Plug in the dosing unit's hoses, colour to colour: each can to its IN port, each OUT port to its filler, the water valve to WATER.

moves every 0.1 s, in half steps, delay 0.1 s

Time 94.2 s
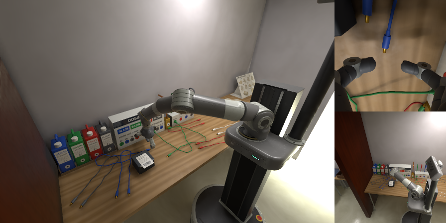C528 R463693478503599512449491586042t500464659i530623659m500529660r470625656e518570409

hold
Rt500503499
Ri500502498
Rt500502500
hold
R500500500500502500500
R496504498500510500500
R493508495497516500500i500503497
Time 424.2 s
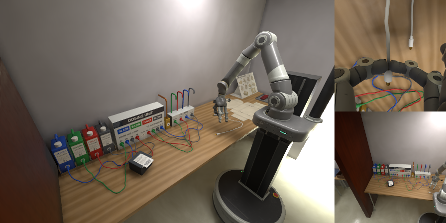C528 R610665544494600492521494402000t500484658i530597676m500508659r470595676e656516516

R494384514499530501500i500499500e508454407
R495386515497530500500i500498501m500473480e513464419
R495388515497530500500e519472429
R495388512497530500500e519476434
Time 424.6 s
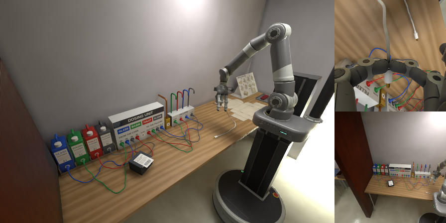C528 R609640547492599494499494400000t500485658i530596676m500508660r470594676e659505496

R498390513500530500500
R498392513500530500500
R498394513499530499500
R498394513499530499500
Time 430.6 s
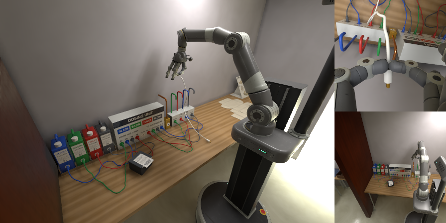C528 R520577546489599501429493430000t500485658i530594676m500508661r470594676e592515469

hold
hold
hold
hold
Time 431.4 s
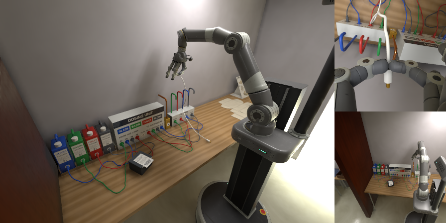C528 R521577546489599501429493430000t500485658i530594676m500508661r470594676e592515469

hold
hold
hold
hold
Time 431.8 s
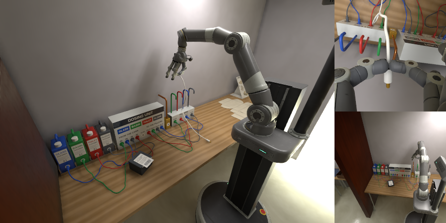C528 R521577546489599501429493430000t500485658i530594676m500508661r470594676e592515469

hold
hold
hold
R482506484
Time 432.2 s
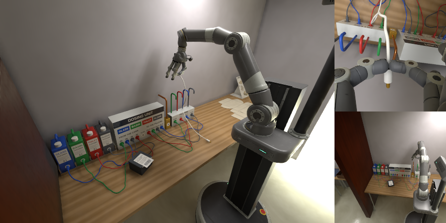C528 R521577546489599501429493430000t500485658i530594676m500508661r470594676e592515469

R461514465
R439524447500502500500
R424530434
R416534425500502500500t500510494i500501500m500484490
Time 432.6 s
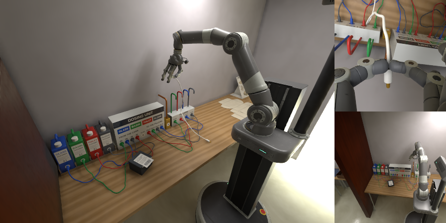C528 R510581537489599501428493430000t500485658i530594676m500508661r470594676e589515467

R413536422500502500500t500512493m500482488r500501500
R413542422500502500500t500513492m500479486
R417550426500504500500t500515491m500477484
R424562431t500517489m500474481
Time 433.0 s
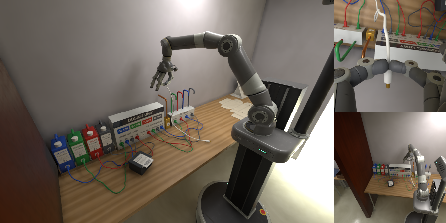C528 R491590519490599501427493432000t500485658i530595676m500508661r470595676e580517462

R431574433500502503500t500518488m500472479
R438586437500502503500r500499500
R446594443501502501500
R452600449500502500500
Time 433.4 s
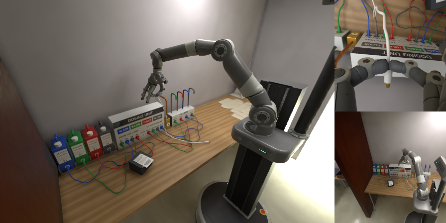C528 R476608505490599502426494433000t500485658i530595676m500508661r470594677e571522459

R459604454
R468610462501502501500
R476614465501504501500
R485618471
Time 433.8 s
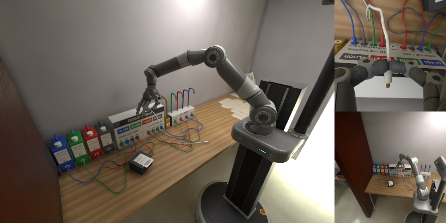C528 R468629496490600502425494435000t500485658i530595676m500508661r470594676e562529458

R491622478503502500500e467542508
R499622484503502497500
R505620488501502499500
R505618493503502500500
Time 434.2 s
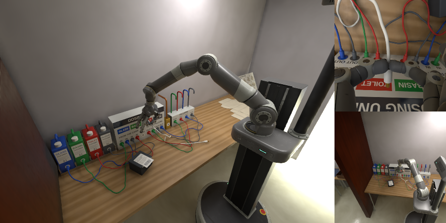C528 R466659490492600504423497436000t500485658i530595676m500508661r470594676e553539458

R500610500503502500500
R489588515501502499500
R480564529
R475542536501500501500
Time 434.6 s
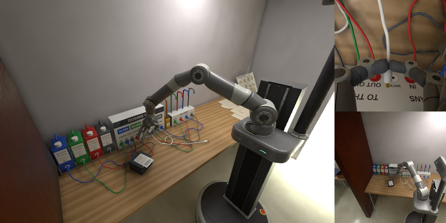C528 R464681491494600505422498438000t500485658i530595676m500508661r470594676e545552460

R477524534
R486510521t500515490i500498501m500476483r500499501
Rt500512493i500495502m500481488r500495502
Rt500509495m500485491r500496502
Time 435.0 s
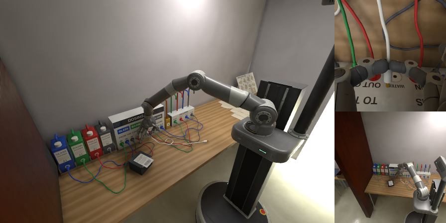C528 R460686497493600506422498438000t500485658i530594676m500508661r470594677e542562463

Ri500498501r500499500
Ri500502500r500502499
Rt500510494i500503499m500484490
Rt500511493m500483489r500502499
Rr500502499
hold
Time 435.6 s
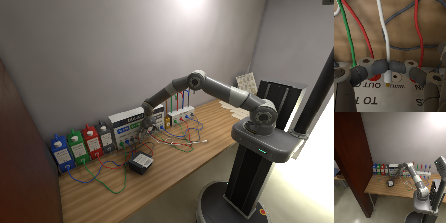C528 R460686497493600506422498438000t500485659i530594677m500508661r470593677e542562463

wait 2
Ri500515492r500515493
Ri500519489r500519489
Ri500519489r500519489
Ri500518487r500518487
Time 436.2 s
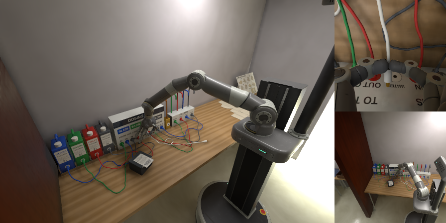C528 R460686497493600506422498438000t500485659i530604671m500508661r470605671e542562463

Ri500514490r500515488
Ri500511491r500511491
Ri500506495
Ri500502498
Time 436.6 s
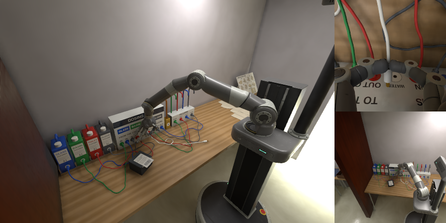C528 R460686497493600506422498438000t500485659i530624657m500508661r470625656e542562463

hold
hold
R499514490
R498528480
R499538474
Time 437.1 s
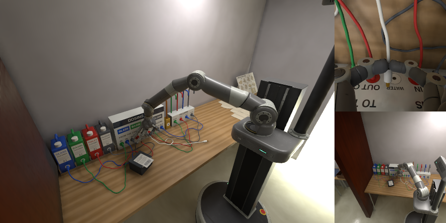C528 R460688495493600506422498438000t500485659i530624658m500508661r470626655e542562463

R497538476
R492534485
R485526498
R484514512
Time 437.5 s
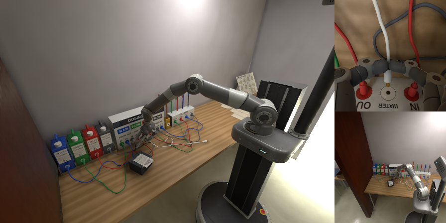C528 R459696491493600506422498438000t500485659i530624658m500508661r470626655e539567461

R485504519
R492500512
hold
R500498500
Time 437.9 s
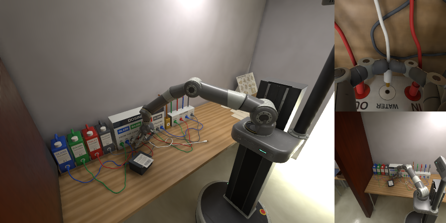C528 R456697494493600506422498437000t500485659i530624658m500508661r470626655e538573462

hold
hold
hold
R491498508497500497500
R485496516496500496500
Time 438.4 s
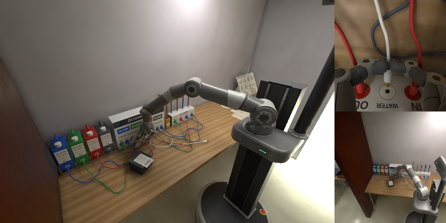C528 R456697494493600506422498437000t500485659i530624658m500508661r470626655e538572462

R486500518
R491502514497500500500
R492502512
R492504512i500503497
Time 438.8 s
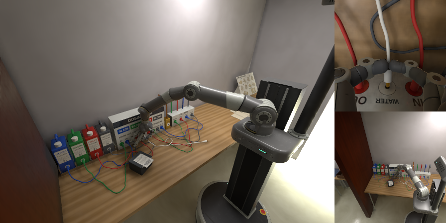C528 R454697497495600503422498438000t500485659i530624658m500508661r470626655e537579464

R495504507
Rr500501498
Rr500504496
Rr500505495
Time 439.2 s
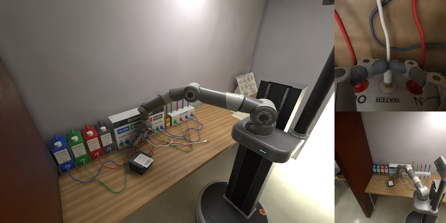C528 R453697498495600502422497438000t500485659i530624658m500508661r470627655e537582465

Rr500506494
R497498503501500499500r500498501
R496494504503500500500r500498502
R496492504506500503500r500496503
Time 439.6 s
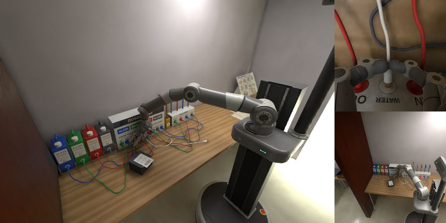C528 R453698499495600503422498438000t500485659i530624657m500508661r470630652e537582465

R494490505507500505500r500494506
R493486507507498505500r500493507
R491486508506498503500r500498502
R488484511507498505500
